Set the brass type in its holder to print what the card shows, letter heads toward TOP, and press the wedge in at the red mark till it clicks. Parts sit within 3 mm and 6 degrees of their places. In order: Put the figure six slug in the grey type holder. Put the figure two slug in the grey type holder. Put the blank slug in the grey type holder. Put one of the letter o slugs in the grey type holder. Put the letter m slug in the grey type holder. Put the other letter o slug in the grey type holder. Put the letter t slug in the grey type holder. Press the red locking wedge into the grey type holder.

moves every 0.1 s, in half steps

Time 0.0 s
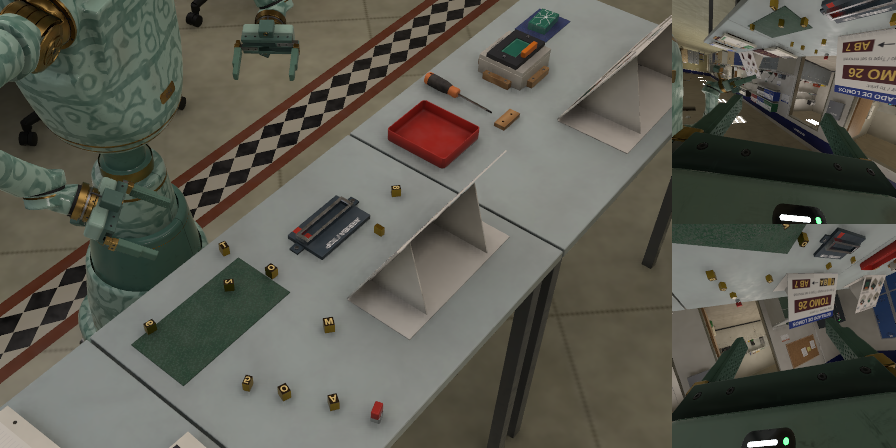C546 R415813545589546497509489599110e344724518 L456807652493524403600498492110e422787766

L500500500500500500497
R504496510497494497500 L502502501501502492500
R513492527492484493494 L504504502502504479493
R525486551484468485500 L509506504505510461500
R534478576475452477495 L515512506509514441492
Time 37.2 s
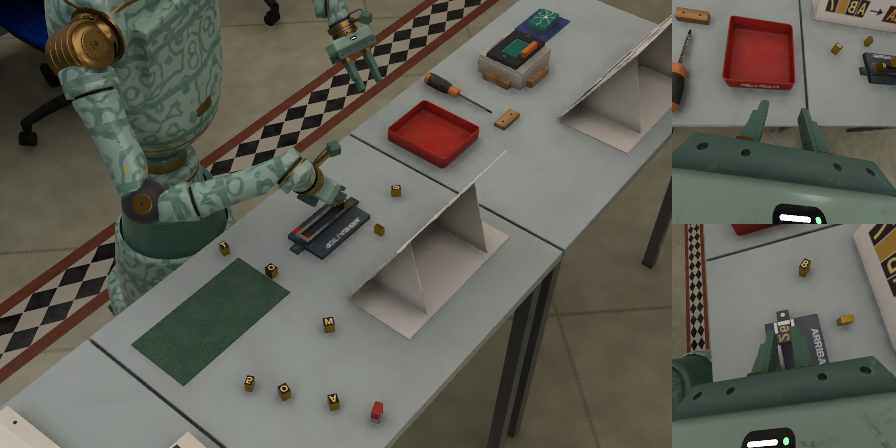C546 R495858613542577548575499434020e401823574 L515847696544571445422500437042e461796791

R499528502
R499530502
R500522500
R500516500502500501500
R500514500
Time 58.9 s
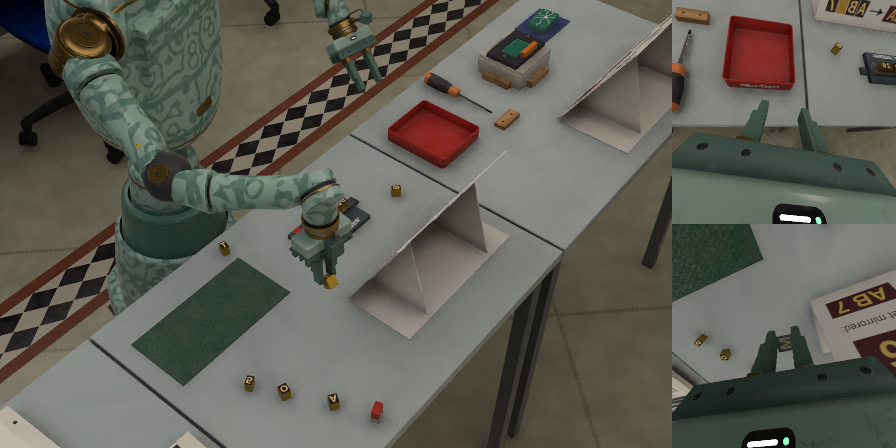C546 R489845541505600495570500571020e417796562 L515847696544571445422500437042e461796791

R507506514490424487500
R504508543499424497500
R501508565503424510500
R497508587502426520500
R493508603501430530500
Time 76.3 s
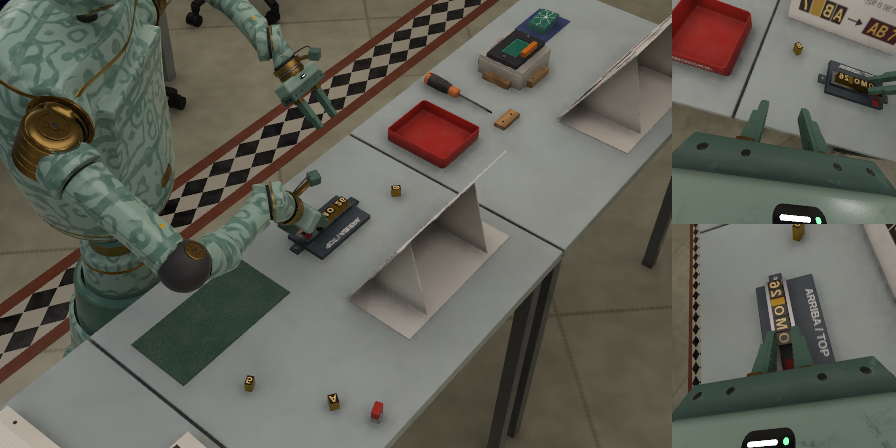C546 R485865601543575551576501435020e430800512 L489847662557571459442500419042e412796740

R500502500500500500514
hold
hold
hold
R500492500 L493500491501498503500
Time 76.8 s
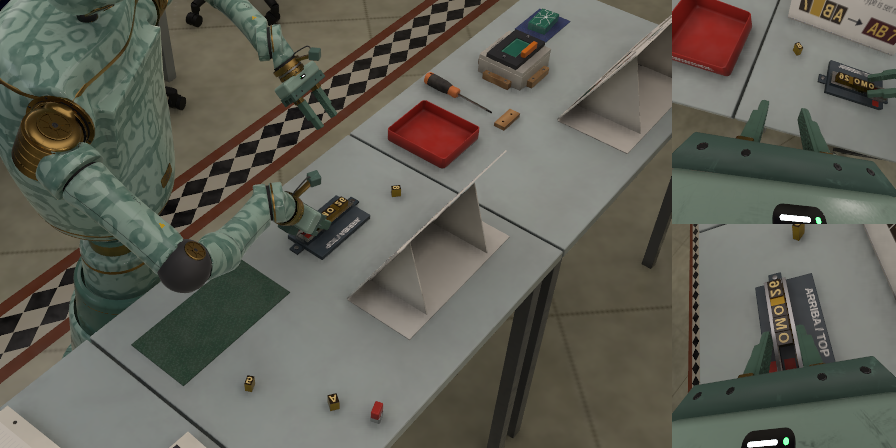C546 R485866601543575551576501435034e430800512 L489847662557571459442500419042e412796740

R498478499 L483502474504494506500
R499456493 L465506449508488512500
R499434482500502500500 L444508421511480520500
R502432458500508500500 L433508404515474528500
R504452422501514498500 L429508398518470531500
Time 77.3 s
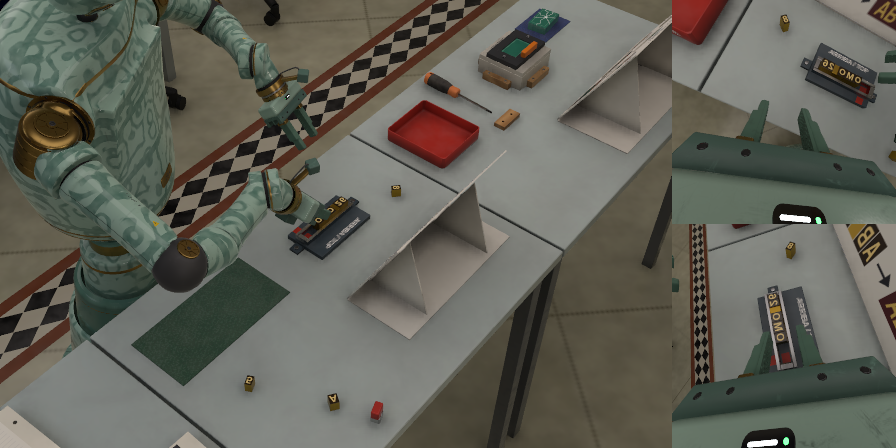C546 R485852595545575549573501432034e430794507 L477849645550583474456499410042e417815725

R505474396501520498503e454472434 L429508398516468535500e563596344
R505488387501522498500e447476435 L428506402514466540500e568562344
R502494389503522499500 L430506407514464545500e577528354
R494496394503522499500 L433506410512462546500e608476388
R485494394501522498503 L436504413508460549500e630428419
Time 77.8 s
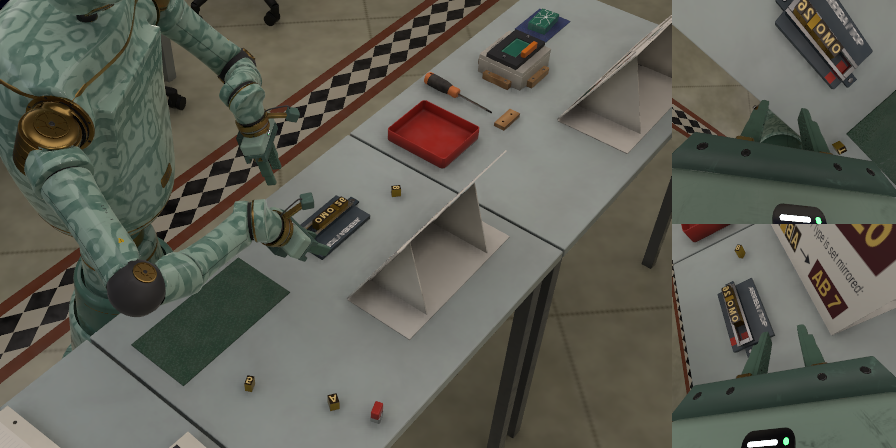C546 R485850566555573540558501419040e415788490 L459851619521598496487499401042e437828689

R473494392501524498500 L437506427505456556500e615414439
R462494387502526496500 L434504428500450563500e580430446
R450494389502528496500 L435500426493448564500
R441494390501528498500 L438498423487448564500
R440494398501526498500 L441512422481452557500
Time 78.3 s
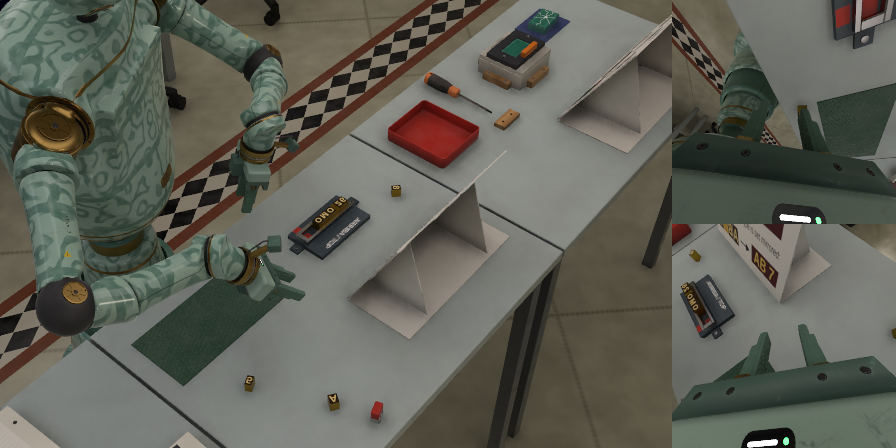C546 R473848536565572526537500407040e391783477 L443851600470595490531500405042e453816675

R442496409501524498500 L445532422480456550500e437566474
R452496433499518497500 L456546433483466536500e430566476
R468498457499512497500 L468550450490478520500e439550480
R485498479 L482544471495488507500
R494500493 L491530485497494501500
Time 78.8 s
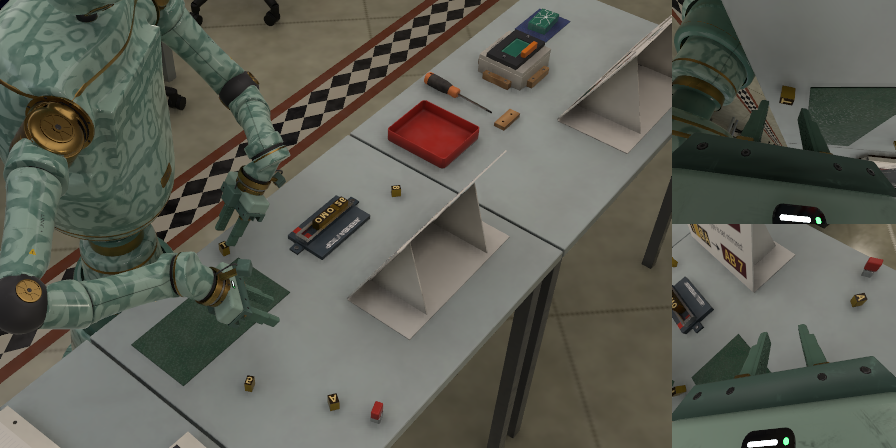C546 R464847523569571518526500403040e375777474 L435862586454585474551501414042e440828669

L496516494
R500500500500502500500
hold
hold
L500510500500498500500
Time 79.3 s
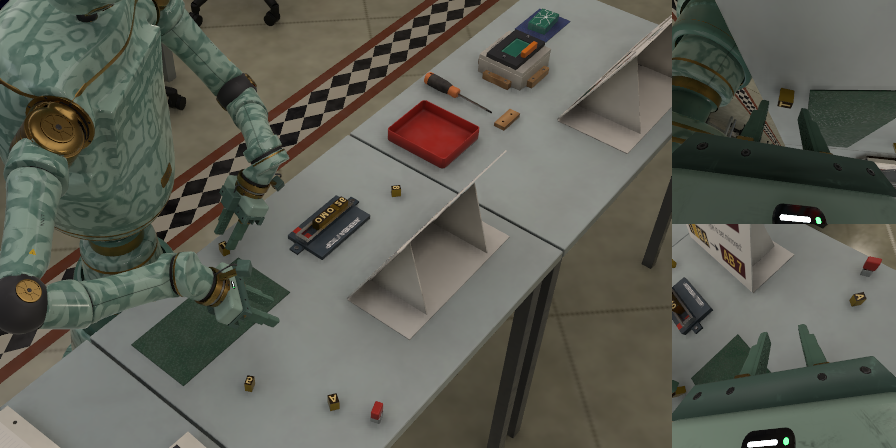C546 R464847523569571517525500403040e375777474 L435864586455585473552500414042e438829669

L500518500500496500500
L500520500
L499516502498498499500
hold
L500502500
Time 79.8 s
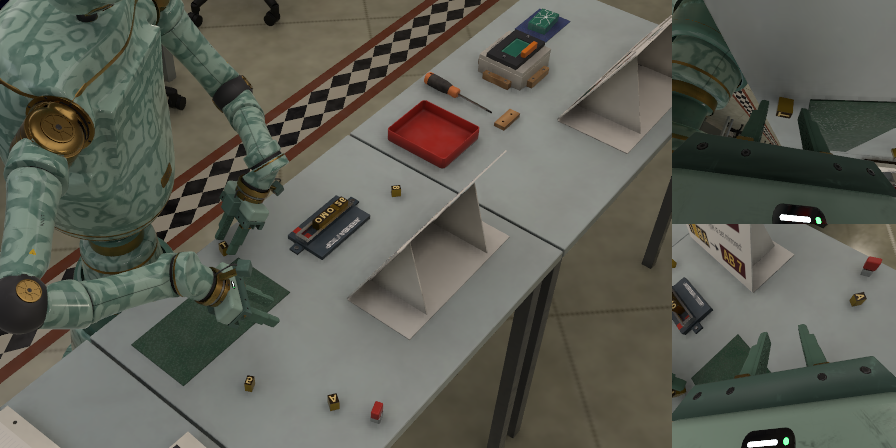C546 R464847523569571517525500403040e375777474 L435868586455585471554500416042e436831669

hold
L500500500500500500460
L499500502500500500460
L499500502500500500467
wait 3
L500486500
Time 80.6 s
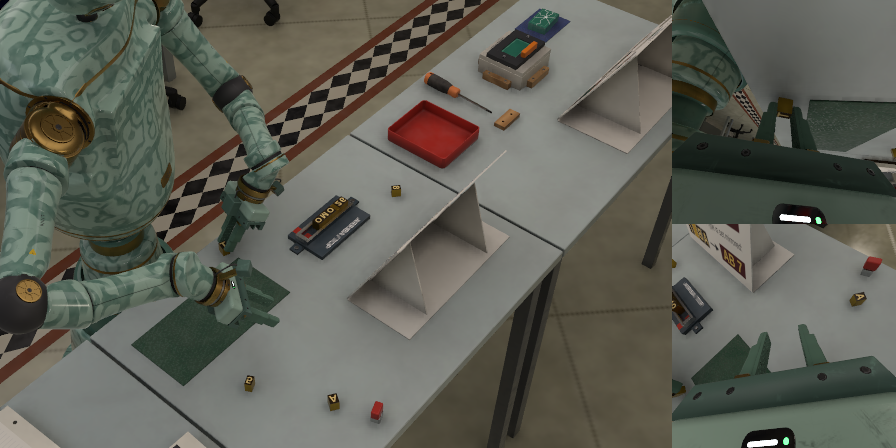C546 R464847523569571517525500403040e375777474 L435868586455585471554500416020e436831669

L500468500500502500500
L502438501500510500500e535476495
L505420504500522500500e551462486
L511432509502544501500e561448471
L517458511502566501500e559442455
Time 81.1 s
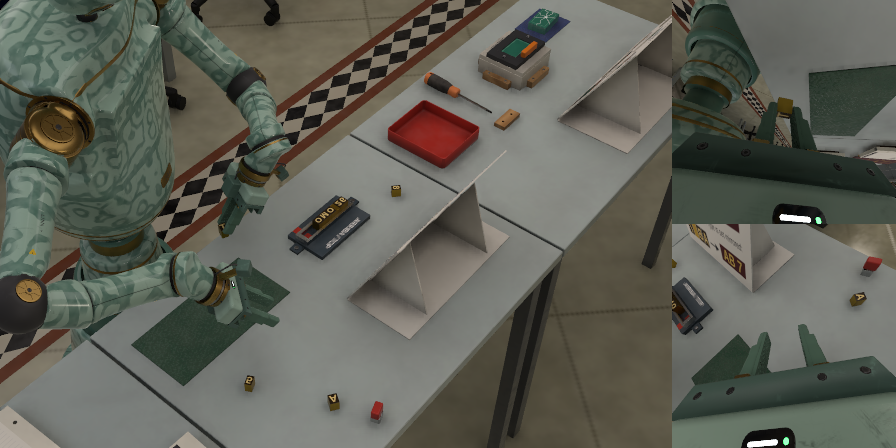C546 R464847523569571517525499403040e375777474 L436854587452585479539499408020e446823667

L521480513502576501500e548446446
L524492514500578500500e536450443
L526496515500578500500e532448444
L527498513500578500500e537434446
L528498511501576498500e534430447
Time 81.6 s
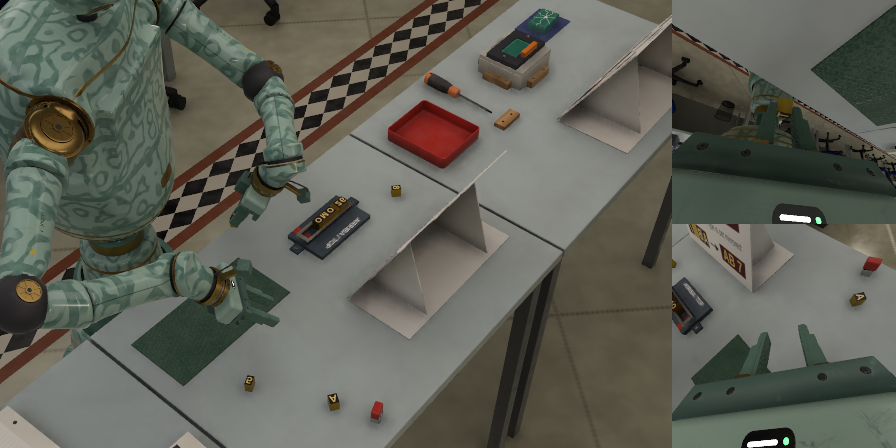C546 R464847523569571517525499403040e375777474 L442851590449585516469499405020e456809653

L531498513501576498500e527428449
L531498513501576498500e520432450
L534498512501576498500e513440453
L537498511500576500500e507448457
L539498510500576500500e502456464
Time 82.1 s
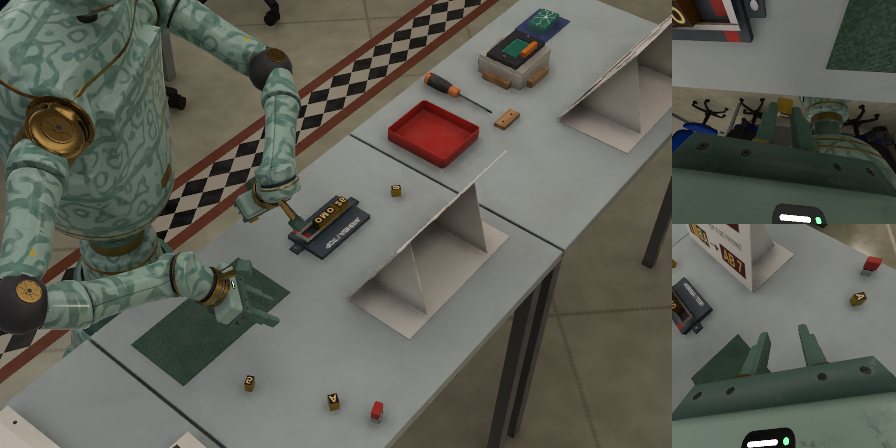C546 R464847523569571517525500403040e375777474 L451851593472585544415500447020e461792640

L544498509501576498500e498470473
L546498508501578498500e498480484
L549498507500578500500e503484493
L556500506500576500500e506496507
L567502506500576500500e508506518
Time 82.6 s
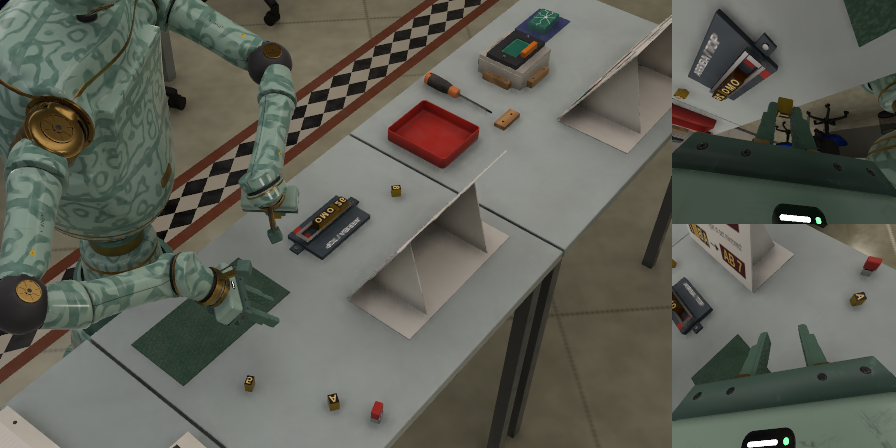C546 R464847523569571517525500403040e375777474 L464851595507585552401500514020e461787637

L575508507501576498500e507522531
L569518504501568498500e498544536
L557530504501554498500
L538528502499534497500
L519522501498518499500
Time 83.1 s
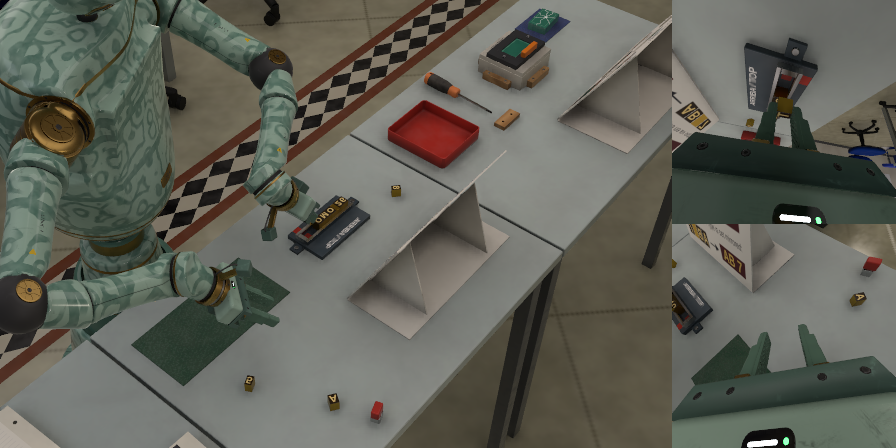C546 R464847523569571517525500403040e375777474 L480857596533585542422500562020e461797645

hold
hold
hold
L497500501500500500500
L500498500499500502500
L499492497489500511500
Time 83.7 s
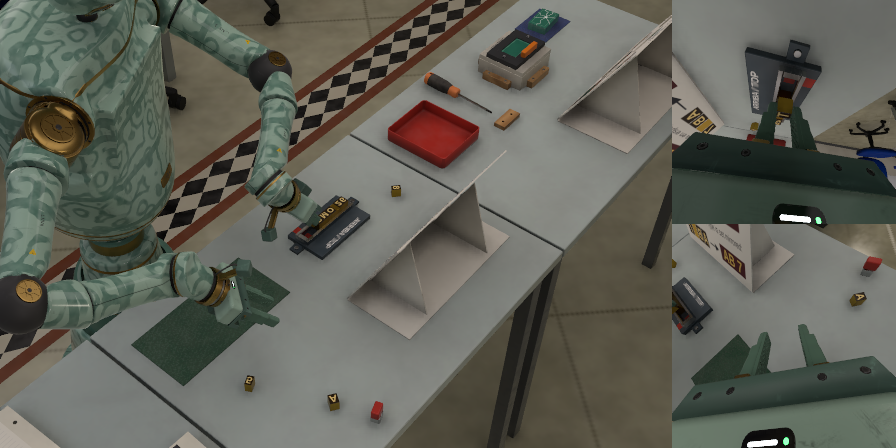C546 R464847523569571517525500403040e375777474 L481858596533586539424500565020e460799646

L499488497480500518500
R499498502 L500500500483500515500
L499514502
L498520499
L498520499
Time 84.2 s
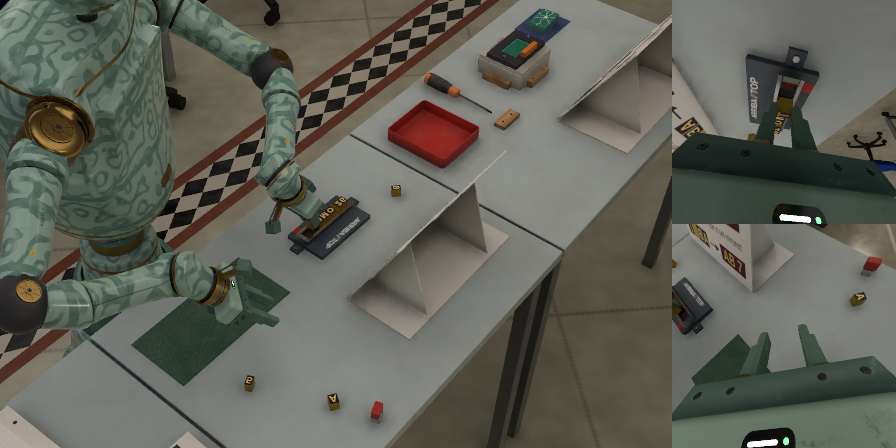C546 R464847523569571517525500403040e375777474 L481860596526591531424499565020e461801650

L500516500
L501512503
L502510505
L502506505
L503502503
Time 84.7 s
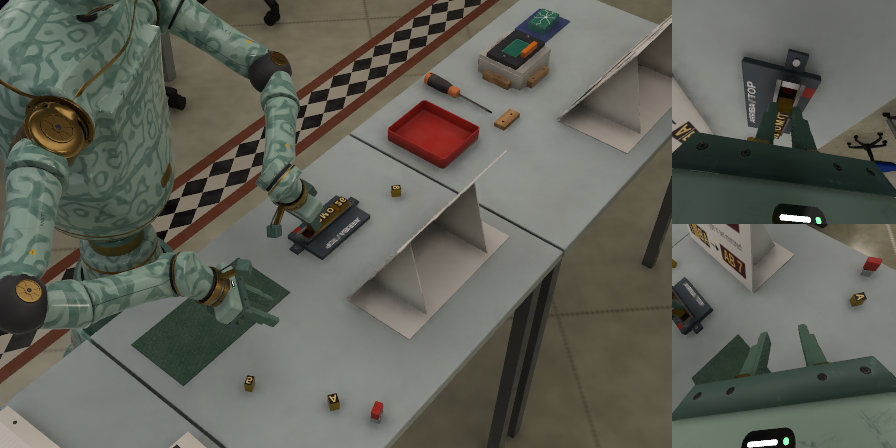C546 R464847523569571517525500403040e375777474 L481863597526591531424499565020e460803651

hold
L500498500
L498498499
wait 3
L499498497507500494500
L497500497513500490500
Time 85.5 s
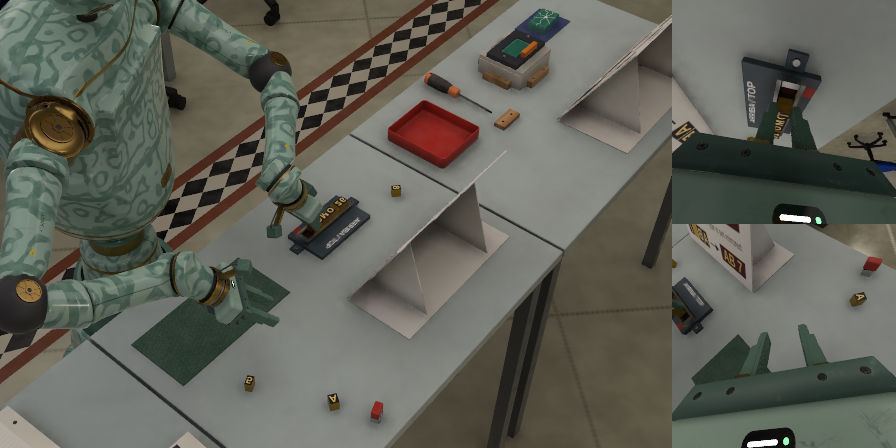C546 R464847523569571517525500403040e375777474 L481863597527591533424499565020e460802650

L495502496516500487500
L496504498513500488500
L498506499
L500508500
L502510505
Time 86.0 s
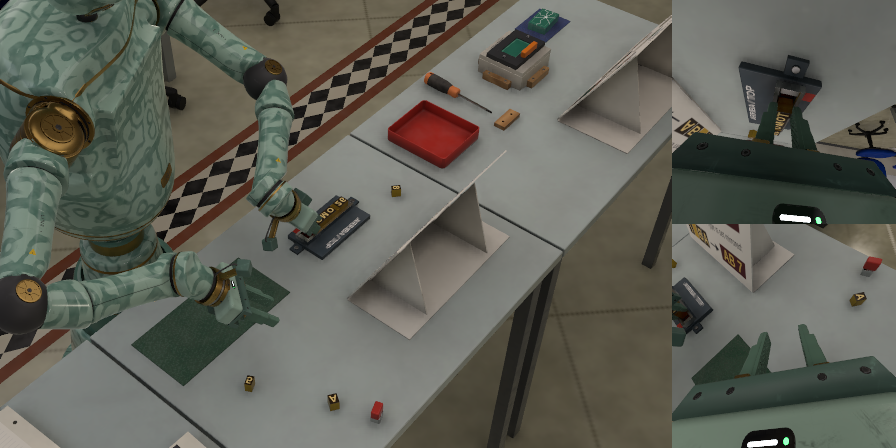C546 R464847523569571517525500403040e375777474 L481865596533585541424499565020e458803644

L504506506
hold
hold
hold
L500502500
hold
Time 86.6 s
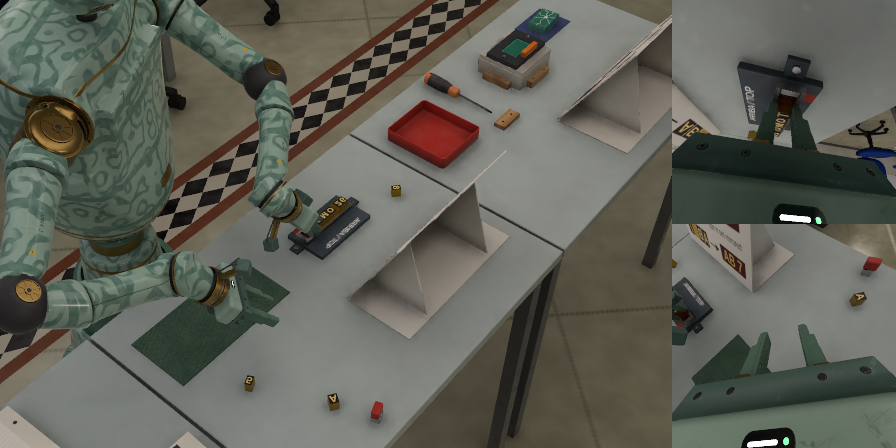C546 R464847523569571517525500403040e375777474 L481865596533585541424499565020e458803645

hold
L499502502500500500514
hold
hold
hold
R509500493500502500503 L500492500
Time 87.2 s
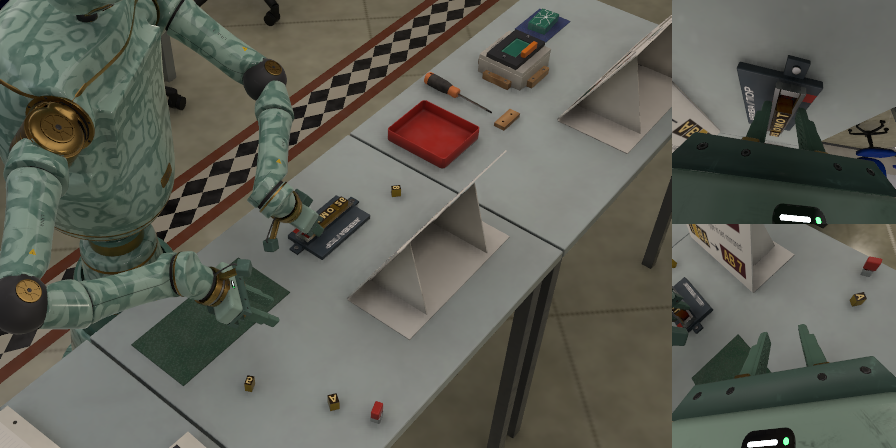C546 R464847523569571517525500403040e375777474 L481865597533585541424499565034e457803644

R526502478500508500500 L500478500
R551502458500518500503 L501456507497496501500
R578504435500530500500 L505434519491488505500
R598506419500536500500 L516436541482472512503
R604506413500540500500 L527460567470454520500e530484596
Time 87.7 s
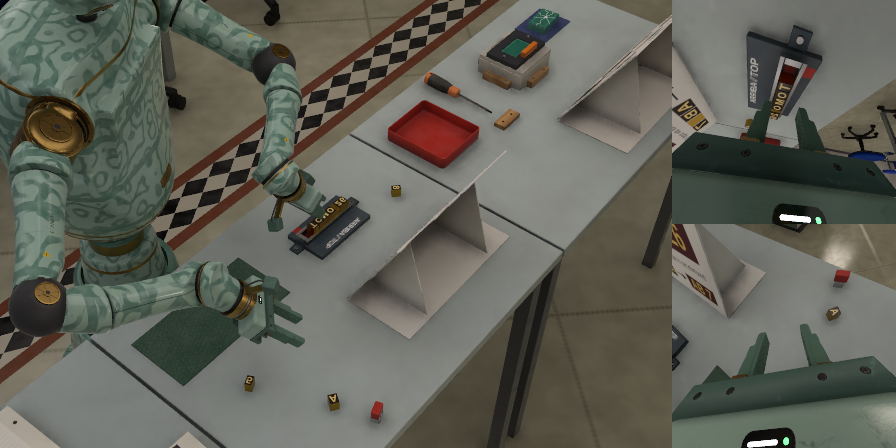C546 R480849510571571504506500400044e383781475 L482854600527589538418500557037e463796651

R604506413500540500503e576518520 L534484585459442522500
R602506414500540500500 L537496590453440520500
R596512418498536499500 L532498586451440515500
R585526424498532499500 L524496583451438508500
R565538440498524499500 L517496580452440502503
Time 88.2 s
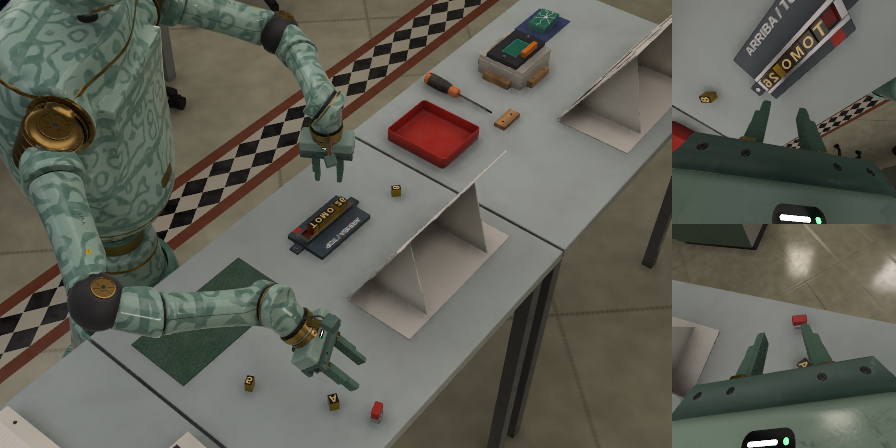C546 R506853489568571482474500403047e403787483 L491851622500600504400500507037e462800686

R548546457500518500500 L511494580451440497500
R530542473500510500500 L504494580451440493500
R517530485498506499500 L500492580451438487500
R506518491 L497492581454438481500
L494492579456440476500
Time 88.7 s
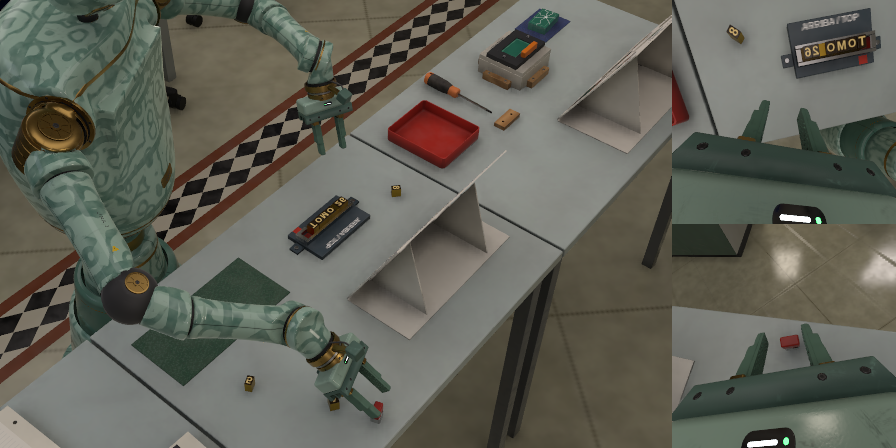C546 R514862482566571475465500406047e412793490 L492850644519592466412500452040e440802721

L492492579459442473500
L490490573466448471503e397458577
L489490558474458474500
L491494537483472482500
L495498522491484490500
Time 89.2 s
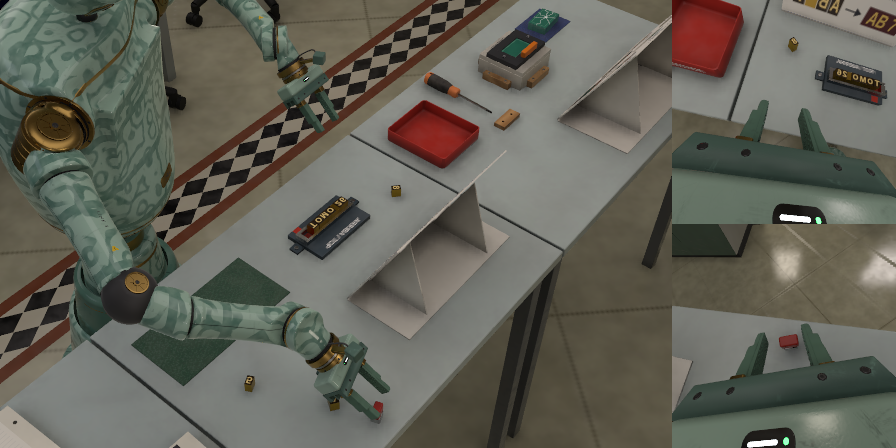C546 R514862482566571475465500406047e412793490 L490847660554573458439500420043e417793739

L498500510496492494500
hold
L498500499500500500500
hold
L500500500
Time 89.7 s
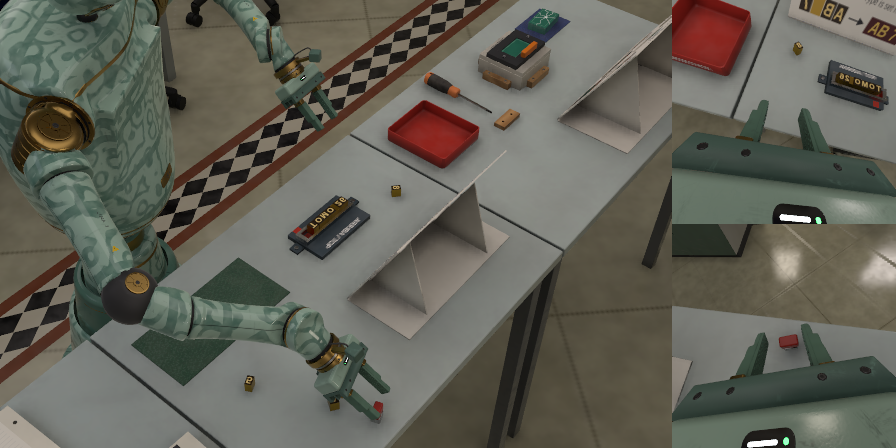C546 R514862482566571475465500406047e412793490 L490847661557571459442500419043e415792740

hold
R500502500
R499508497
R499518497500502500500
R499524497
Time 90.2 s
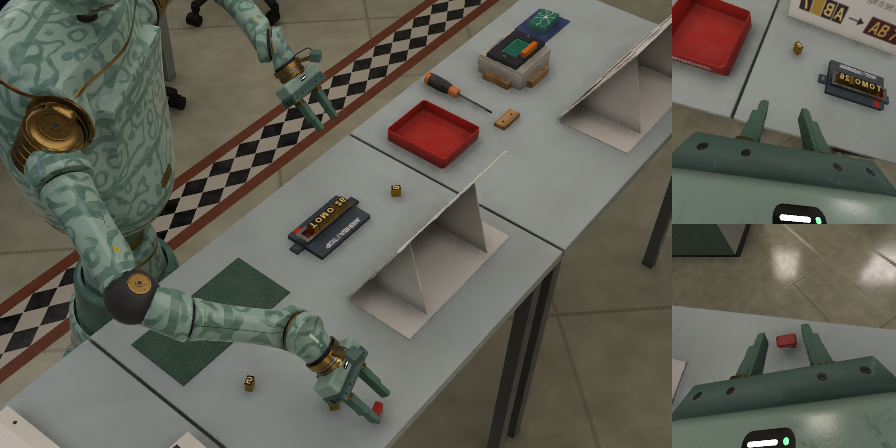C546 R514865481566571474464500407047e412794491 L490847661557571459442500419043e415792740

R499522497502502501500
R500516496
R499508497500502500500
hold
hold
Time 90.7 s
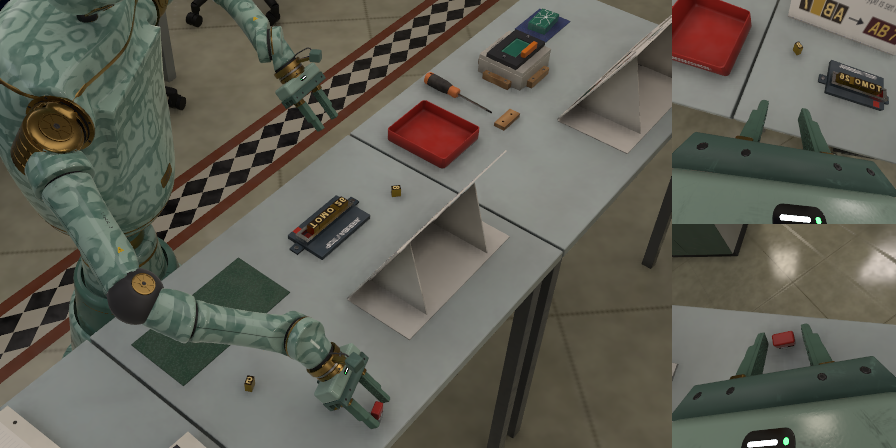C546 R514868481565571474463500407047e413796492 L490847661557571459442500419043e415792740

hold
R500500500501500498460
R500500500501500498460
R498498499500500500467
hold
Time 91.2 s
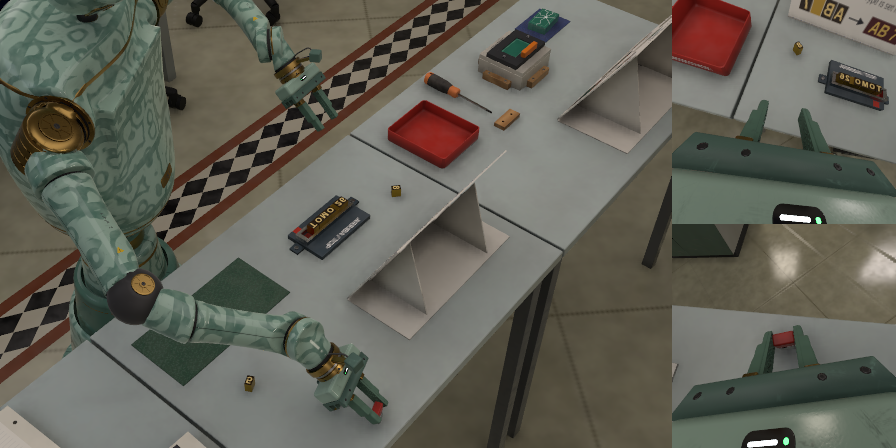C546 R513868481566571474463500407027e413796492 L490847661557571459442500419043e415792740

R500498500
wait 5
R500498500
hold
hold
R498482499
R497464501
R495438511500496500500e486464475
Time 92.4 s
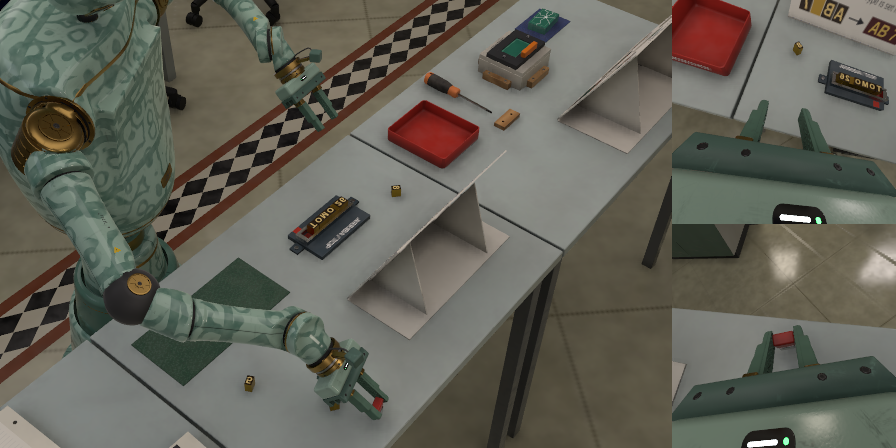C546 R513863481566571474463500407027e412794491 L490847661557571459442500419043e415792740

R492420525500492500500e480454468
R483418553500482500500
R475436583500474500500
R468462610500464500500
R466484626500460500500
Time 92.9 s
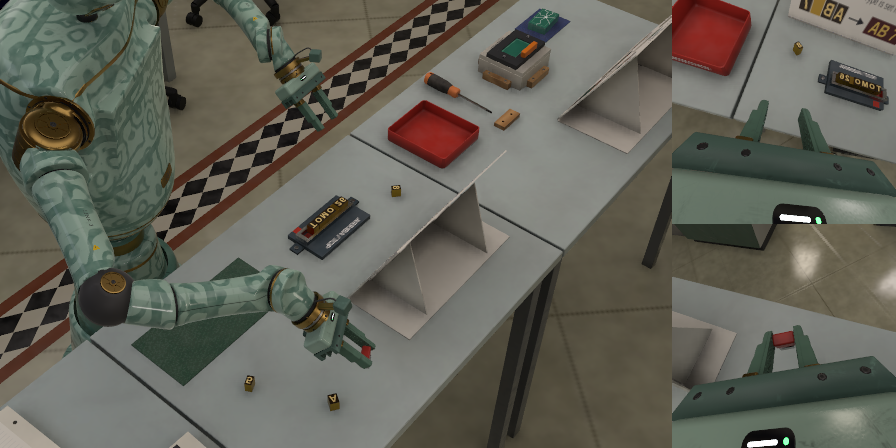C546 R508847501570571489485500401027e405786483 L490847661557571459442500419043e415792740

R463496634500456500500
R461500633500456500500e498498499
R458502634502456501500
R459500637501456503500
R458502636499456502500
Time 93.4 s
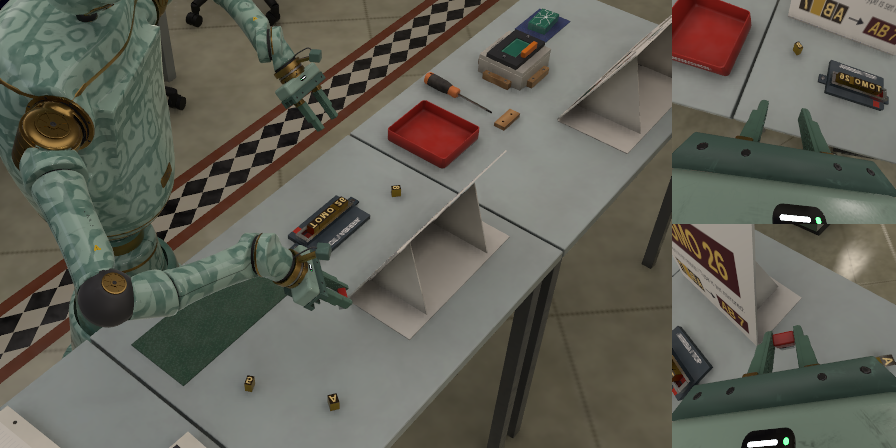C546 R498847535569571516523500403027e405786484 L490847661557571459442500419043e415792740

R458502636500456500500
R457502633500456500500
R457500633500456500500e540506525
R457498633500456500500e546502530
R457500632500458500500e550506537
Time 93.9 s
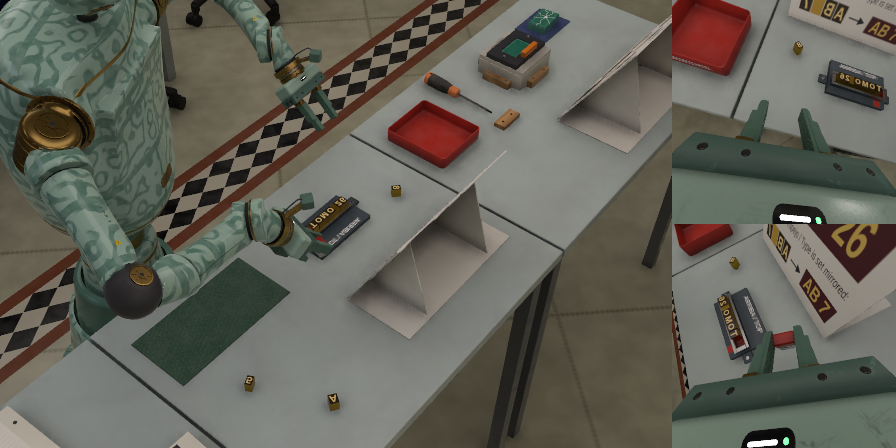C546 R487847570558571541558500419027e414789489 L490847661557571459442500419043e415792740

R458508623502462501500
R463520608502466501500
R471532583500474500500
R480538559500484500500
R489532532500492500500
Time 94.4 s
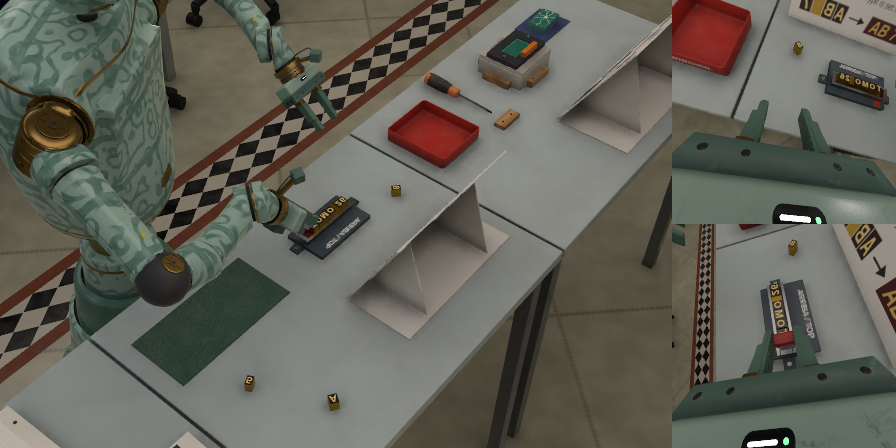C546 R479854593546571554576500435027e423795500 L490847661557571459442500419043e415792740

R494522515
R498510506
hold
hold
R502516501501500503500
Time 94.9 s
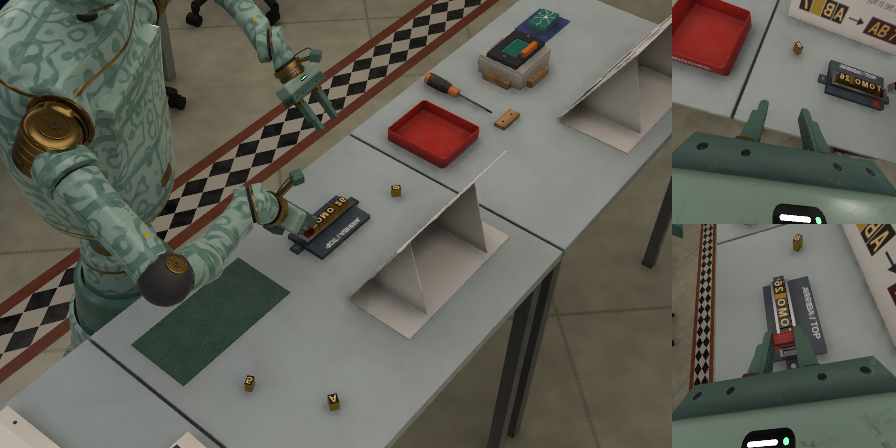C546 R479857595546571554576500435027e424797502 L490847661557571459442500419043e415792740

R504532502
R504534502502502501500
R500524500
R498518499500500500500
R500514500
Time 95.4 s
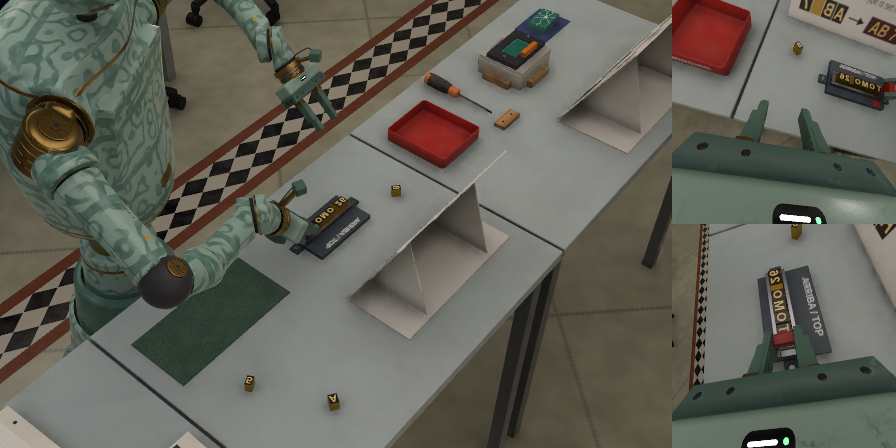C546 R480864595545571554576501435027e423801504 L490847661557571459442500419043e415792740

R500510500
R498506499
R498506499
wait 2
R498510499
R498516499
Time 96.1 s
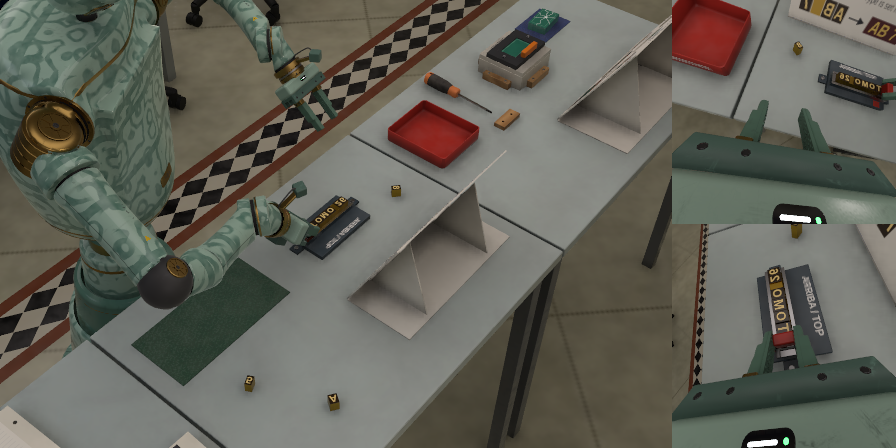C546 R480864595546570555576501435027e423801504 L490847661557571459442500419043e415792740

R498520499
R498522499
R500522500
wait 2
R500510500
R500498500
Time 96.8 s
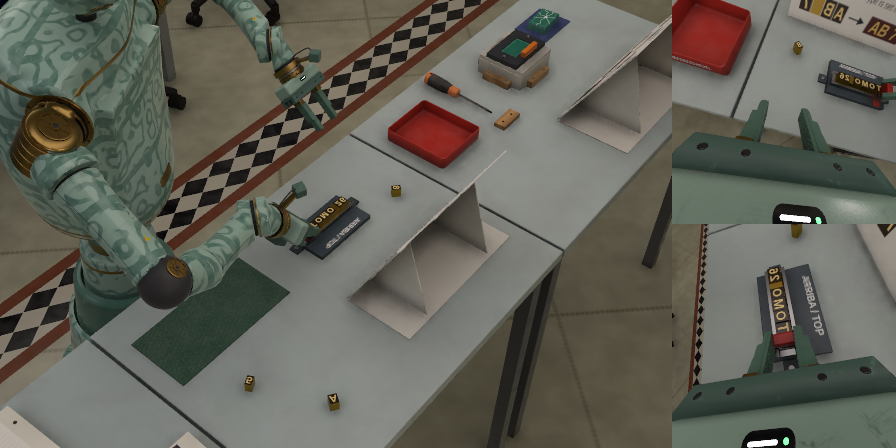C546 R480865595545570555576501435027e423802504 L490847662557571459442500419043e415792740

R498496499
hold
hold
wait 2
R500498500
R500498500499500502514
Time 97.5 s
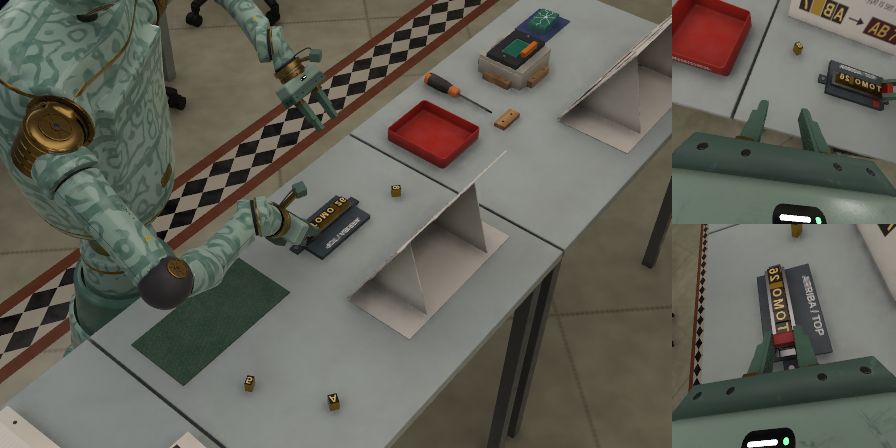C546 R480865595545570555576502435027e423801504 L490847661557571459442500419043e415792740

hold
R498500499
hold
R498500499
R498488499
R500470500500500500503
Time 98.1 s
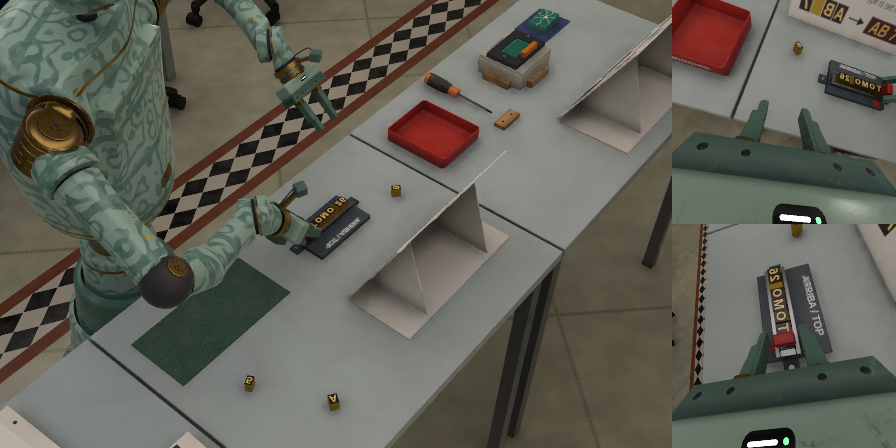C546 R480864595545571555576502435041e423801504 L490847661557571459442500419043e415792740

R507442492e511460483
R510420480498500499510e512440475
R499410465e497432460
R479414457498500499505e479438450
R447430466e464460451
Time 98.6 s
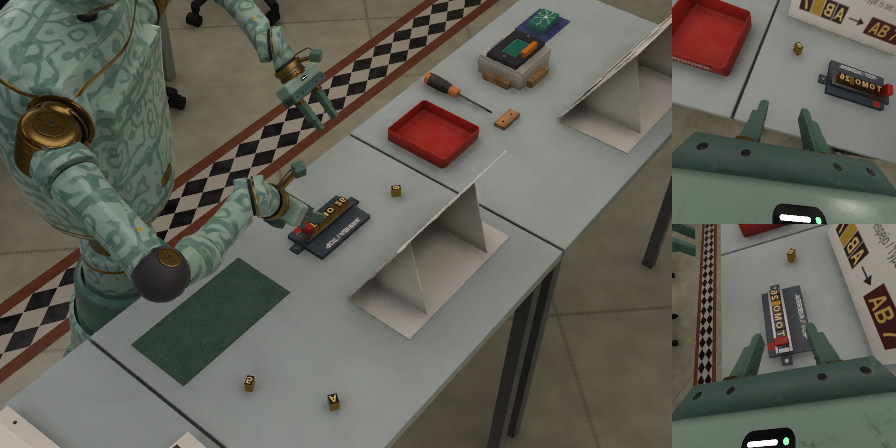C546 R479844588545571554576501435059e423787496 L490847661557571459442500419043e415792740

R423448482e459480457
R431468494501500498500e468492472
R453482498e479498483
R478492500
hold
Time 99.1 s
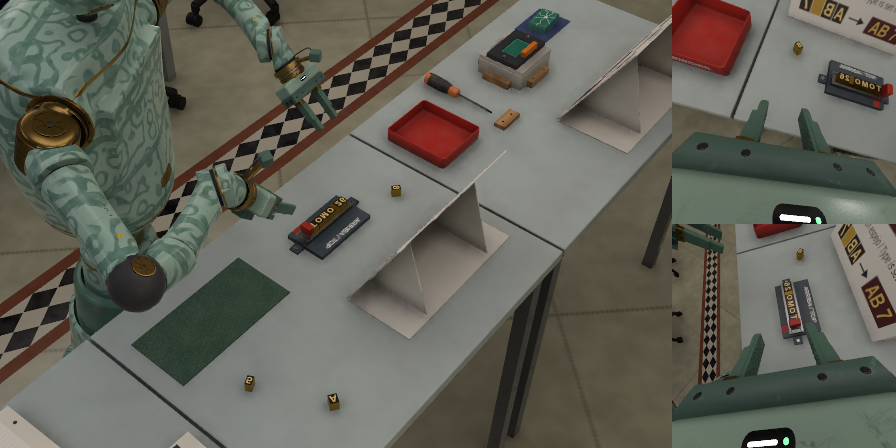C546 R466836586546570554576500435059e416784489 L490847661557571459442500419043e415792740

hold
hold
hold
hold
hold
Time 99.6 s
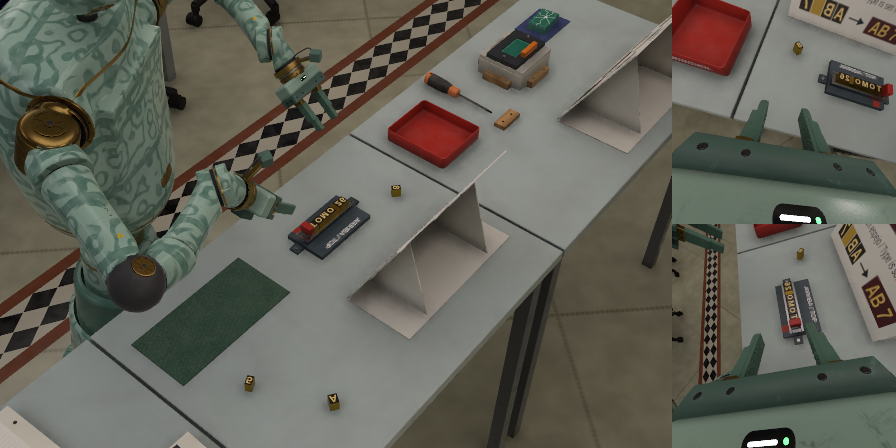C546 R466836586546571554576500435059e416784489 L490847661557571459442500419043e415792740

hold
hold
hold
hold
hold
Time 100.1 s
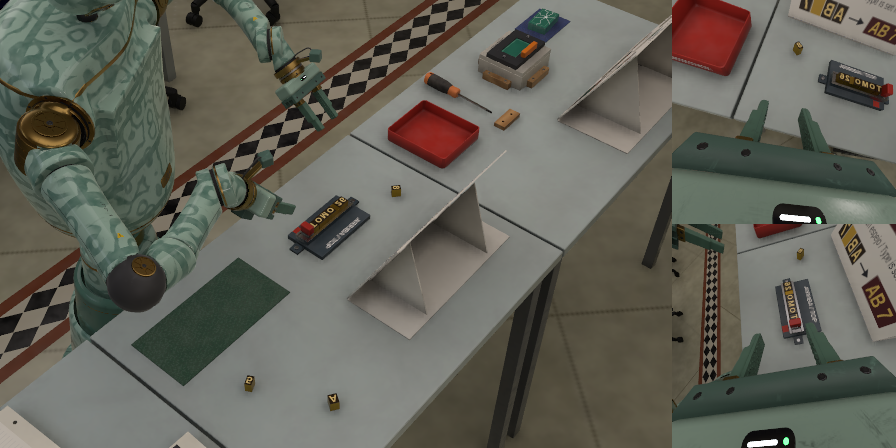C546 R466836586546571554576500435059e416784489 L490847661557571459442500419043e415792740

done
